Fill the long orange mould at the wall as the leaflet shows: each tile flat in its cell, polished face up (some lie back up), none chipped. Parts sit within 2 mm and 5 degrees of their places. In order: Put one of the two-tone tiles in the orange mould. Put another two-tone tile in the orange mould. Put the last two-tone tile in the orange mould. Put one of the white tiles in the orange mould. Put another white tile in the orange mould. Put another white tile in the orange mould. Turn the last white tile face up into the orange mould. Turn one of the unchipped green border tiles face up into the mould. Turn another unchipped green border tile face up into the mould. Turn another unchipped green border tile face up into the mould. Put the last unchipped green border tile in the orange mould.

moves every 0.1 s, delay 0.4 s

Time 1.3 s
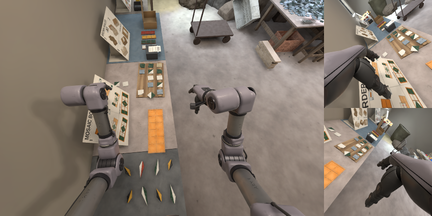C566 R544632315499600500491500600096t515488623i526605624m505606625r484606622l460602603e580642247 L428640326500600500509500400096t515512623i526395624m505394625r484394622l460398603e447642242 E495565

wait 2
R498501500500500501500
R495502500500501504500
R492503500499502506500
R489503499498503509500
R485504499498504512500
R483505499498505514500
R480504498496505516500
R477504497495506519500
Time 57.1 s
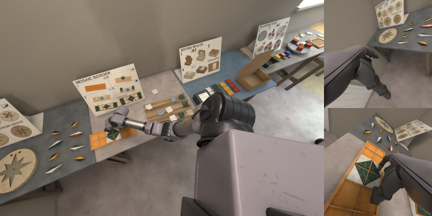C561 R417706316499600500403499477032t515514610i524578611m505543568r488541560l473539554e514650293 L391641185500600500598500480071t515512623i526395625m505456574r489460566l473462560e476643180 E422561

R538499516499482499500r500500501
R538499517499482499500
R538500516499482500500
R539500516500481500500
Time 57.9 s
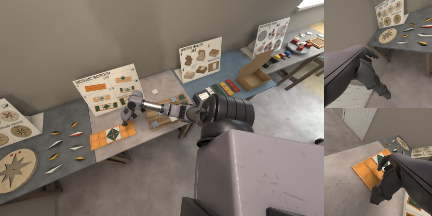C561 R448698328499600500426499433032t515514610i524579611m505544574r489540566l473537559e540646319 L391641185500600500598500480071t515512623i526395625m505456574r489460566l473462560e476643179 E422561

R538499516500482499500
R538499516500481499500
R538499517500482499500
R538499516499483499500
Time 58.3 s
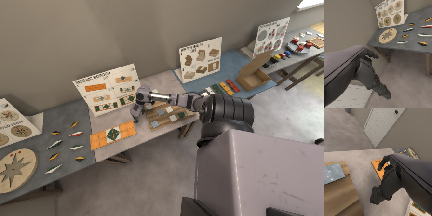C561 R464698335499600500448499415032t515514610i524579611m505544574r489540566l473537559e550638332 L391641185500600500598500480071t515512623i526395625m505456574r489460566l473462560e476643179 E422561

R539499516499482500500
R538499516500481500500
R538499516500481499500
R538499516500482499500
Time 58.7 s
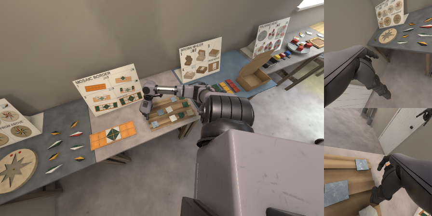C561 R481697342499600500473500404032t515514610i524579611m505544574r489540566l473537559e558628341 L391641185500600500598500480071t515512623i526395625m505456574r489460566l473462560e476643179 E422561

R538499516500482500500
R538500516500482500500
R535503514501484499500
R525512510501488499500
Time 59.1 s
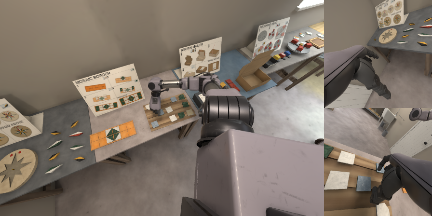C561 R498697349500600500501500400032t515514610i524579611m505544574r489540566l473537559e563617348 L391641185500600500598500480071t515512623i526395625m505456574r489460566l473462560e476643179 E422561

R512519505500494499500
R503514500
hold
R500500501
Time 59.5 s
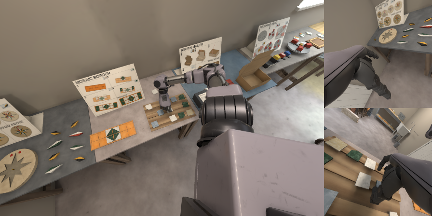C561 R514697355499600500527500404032t515514610i524579611m505544574r489540566l473537559e568607352 L391641185500600500598500480071t515512623i526395625m505456574r489460566l473462560e476643179 E422561

hold
hold
hold
hold
